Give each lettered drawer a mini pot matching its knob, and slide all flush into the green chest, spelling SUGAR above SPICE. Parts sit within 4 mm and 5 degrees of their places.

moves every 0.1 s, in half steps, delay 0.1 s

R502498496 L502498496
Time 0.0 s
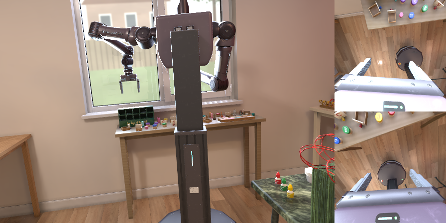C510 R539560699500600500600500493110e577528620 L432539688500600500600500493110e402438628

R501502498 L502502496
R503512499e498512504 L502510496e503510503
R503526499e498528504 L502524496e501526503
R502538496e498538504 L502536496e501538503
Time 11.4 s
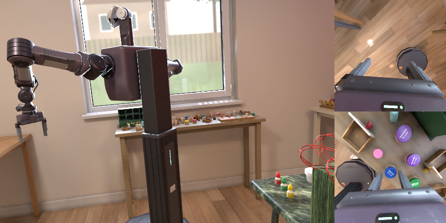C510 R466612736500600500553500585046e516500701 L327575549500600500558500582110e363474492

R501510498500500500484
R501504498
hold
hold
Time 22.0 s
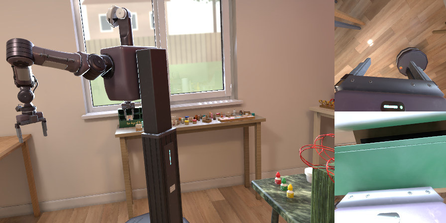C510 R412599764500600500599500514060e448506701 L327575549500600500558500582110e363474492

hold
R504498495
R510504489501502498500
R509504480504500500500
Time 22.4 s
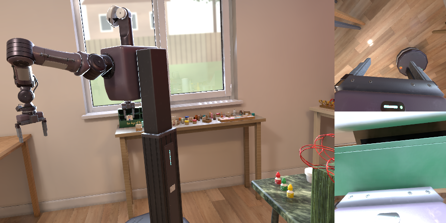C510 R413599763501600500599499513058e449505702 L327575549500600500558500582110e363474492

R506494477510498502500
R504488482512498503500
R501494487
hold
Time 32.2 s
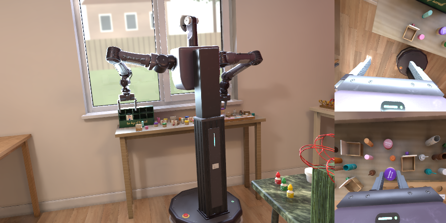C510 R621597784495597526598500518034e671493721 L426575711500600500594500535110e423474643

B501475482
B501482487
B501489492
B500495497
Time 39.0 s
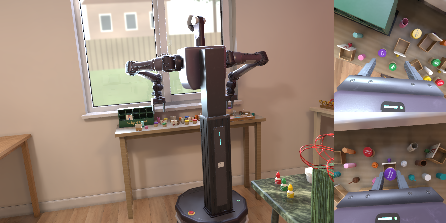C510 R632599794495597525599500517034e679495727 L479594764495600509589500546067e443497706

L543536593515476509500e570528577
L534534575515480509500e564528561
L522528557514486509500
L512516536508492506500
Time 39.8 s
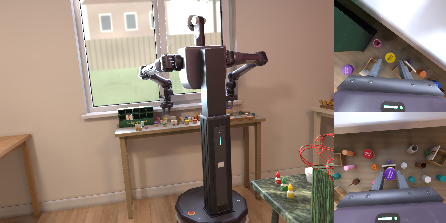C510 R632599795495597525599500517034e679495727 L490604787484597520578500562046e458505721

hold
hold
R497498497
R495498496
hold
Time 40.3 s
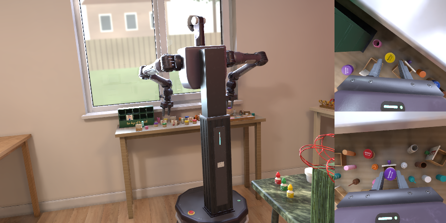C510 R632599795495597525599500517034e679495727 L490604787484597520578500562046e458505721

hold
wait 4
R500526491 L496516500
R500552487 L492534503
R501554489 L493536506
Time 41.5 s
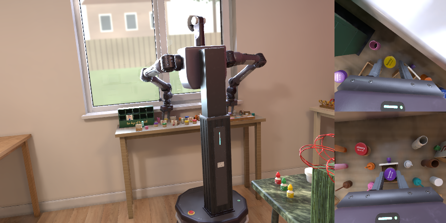C510 R632612793495597525599500517034e677499731 L488613789484597520578500562046e461511721

R499500497
hold
hold
hold
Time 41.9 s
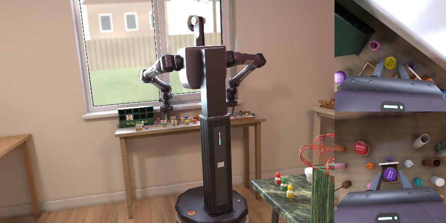C510 R632612792495597525599500517046e676499731 L488613789484597520578500562034e461512720

L499498497500500500495
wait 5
L499496497
L499476497
L497454497
L493436486500504500500
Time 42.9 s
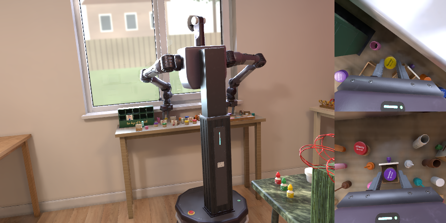C510 R632612793495597525599500517046e676499731 L488608789484597520578500562034e459509720

L491430472500512500500
L485452456500534500500
L480482442500556500500e442472449
L481500445500562500500
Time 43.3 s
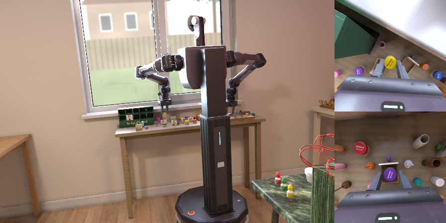C510 R632612792495597525599501517046e676499731 L485598780489597524592500540034e448502711

L487502457501554498500
L492502470501532498500
L495502482500512500500
L497502492
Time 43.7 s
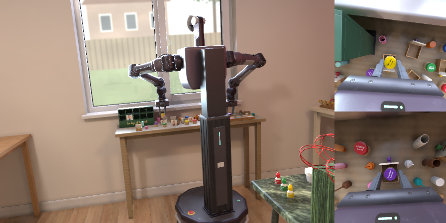C510 R632612792495597525599500517046e676499731 L483598773497596526599500514034e441501703

hold
L499498497
hold
hold
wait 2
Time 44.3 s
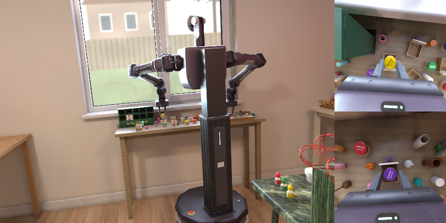C510 R632612792495597525599500517046e676499731 L483598773496597526599500514034e441501703

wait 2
R496478500 L500528491
R489458504 L500556487
R474456514 L499556488
R454464527501502498500 L499544493e509516509
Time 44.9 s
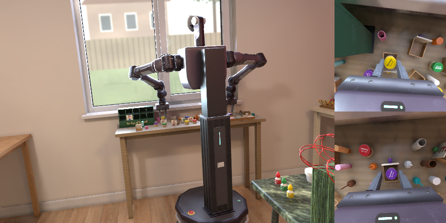C510 R629605794495597525599501517046e677498731 L483608772496597526599500514034e442506703

R436480539 L500530496
R427494548500504500500e452514570 L499514497500500500525
R436502539 L499504497
R452502527500502500500
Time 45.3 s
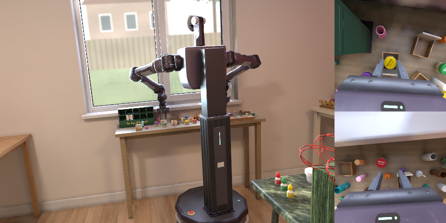C510 R615603804496597525599500515046e668500743 L483612771496597526599500514034e443506704

R469500514
R482498509
R492498503
hold
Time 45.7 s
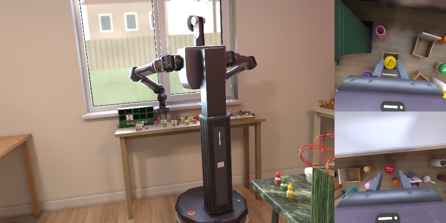C510 R611604807496597525599500514046e665502747 L483612771496597526599500515041e443507704

hold
L499498497498500499500
L501500487490500498500
L503504475481500498500
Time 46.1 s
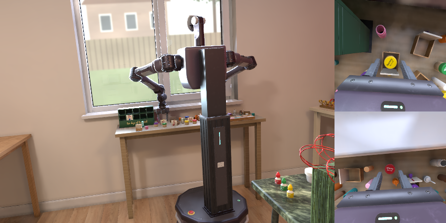C510 R611604807496597525599500514046e665502747 L483612770497597522599500514059e443507705

L504506469475500497500
L504504467473500496500
L504504471478500496500
L503504479484500497500
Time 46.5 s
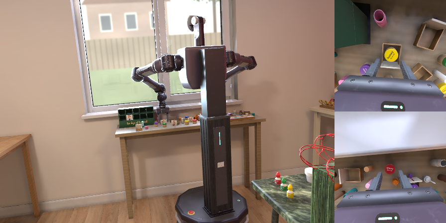C510 R611604807496597525599500514046e665502747 L484614764500600504599500514059e447507709

hold
L500498496
L499498497500500500500
L499498497500500500487
hold
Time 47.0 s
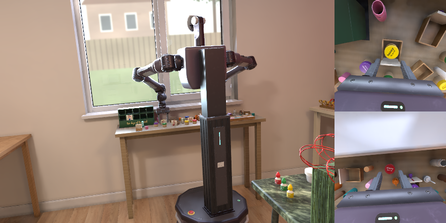C510 R611604807496597525599500514046e665502747 L484614763500600500599500514059e447507710

hold
hold
hold
hold
L499486497500500500492
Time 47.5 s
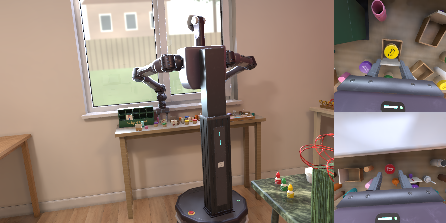C510 R611604807496597525599500514046e665502747 L484614763500600500599500514051e447507710

L499466497
L494444493
L487428481
L468436465e468462465
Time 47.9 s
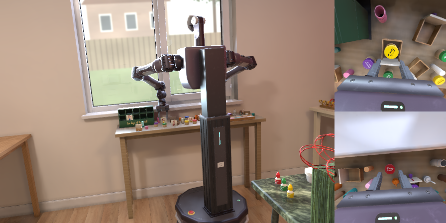C510 R611604807496597525599500514046e665502747 L484605762500600500599500514051e443502706

L444466450
L421488446
L404498456
L398500468
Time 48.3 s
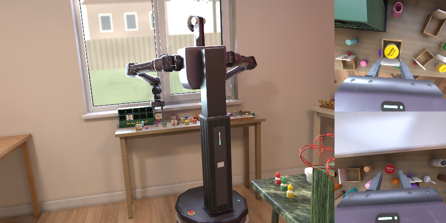C510 R611604806496597525599500514046e665502747 L470598752500600500599500514051e434498692

L396498478e482490454
L408498490e489488471
L430498507
L455498517
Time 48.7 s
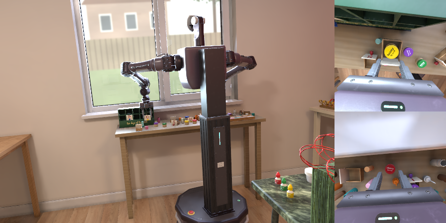C510 R610604806496597525599500514046e665502747 L447598749501600500599499514051e431496684

L479498521
L495498515
hold
hold
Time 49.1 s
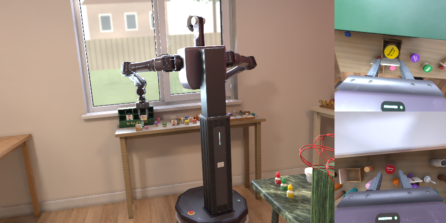C510 R610604807496597525599500514046e665502747 L444598753500600500599500514051e432496687

hold
hold
hold
hold
hold
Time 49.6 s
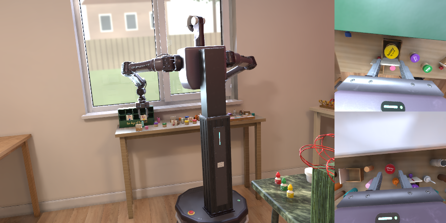C510 R610604807496597525599500514046e665502747 L444598753500600500599500514051e432496686

L500498504
L498498514
L496498527
L496500538
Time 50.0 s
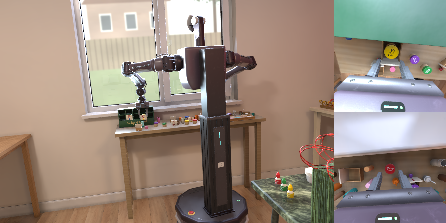C510 R610604806496597525599500514046e665502747 L443598756500600500599500514051e434497690

L493500549
L494500552
L495498540502498501500
L497500525502498501510
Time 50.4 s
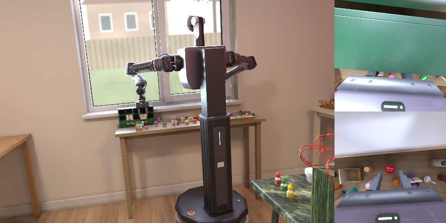C510 R610604807496597525599500514046e665502747 L442598767500600500599500515051e438498699

L498498510500500500507
hold
hold
hold
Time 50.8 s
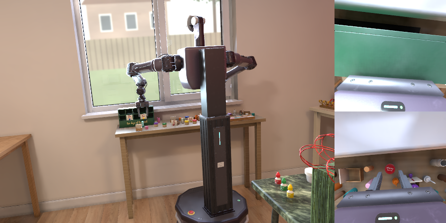C510 R610604807496597525599500514046e665502747 L442598768500600500599500515058e439498701

hold
L500500496502500501500
L503500484508500502500
L504498473513502501500
L502496477511502501500e483492470
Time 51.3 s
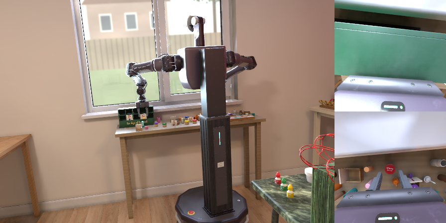C510 R611604807496597525599500514046e665502747 L442598766499600503599500515058e436498694

hold
L501498498
hold
hold
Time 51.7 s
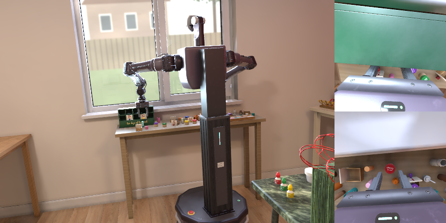C510 R610604807496597525599500514046e665502747 L442598764499600507599500514058e435497693

L502498496500500500482
hold
hold
hold
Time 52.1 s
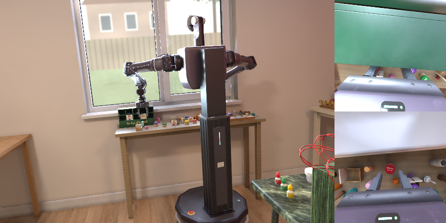C510 R610604806496597525599500514046e665502747 L442598764499600507599500514058e435497693

hold
hold
L500500500
L498500510
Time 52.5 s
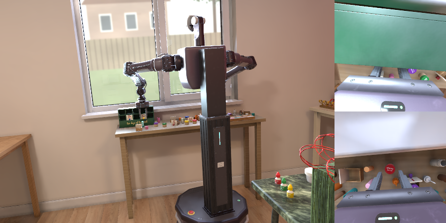C510 R610604807496597525599500514046e665502747 L442598764499600507599500514040e435497693

L497498521
L499498522
L499498513
L500498504
